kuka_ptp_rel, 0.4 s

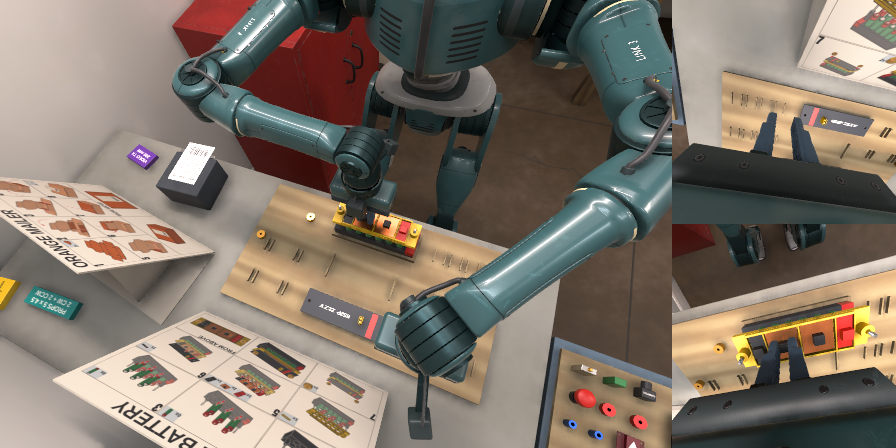R joints 83 22 -92 109 -98 88 -93, 379 -28 95, 0 1 -100, 1 100 1, 13. L joints 101 15 -114 55 -69 79 35, 602 133 143, 0 0 -100, -1 -100 0, 22. Torso joints 398. Base. Camera 663 97 701, -37 -26 -89, -38 92 -11

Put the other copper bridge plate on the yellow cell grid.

R: PTP_REL {A1 0.50, A2 0.20, A3 0.40, A4 0.27, A5 0.66, A6 0.51, A7 0.01}
R: GRIP(27.7)
L: PTP_REL {A1 -0.03, A2 -2.39, A3 0.29, A4 1.30, A5 -0.12, A6 -0.53, A7 3.61}
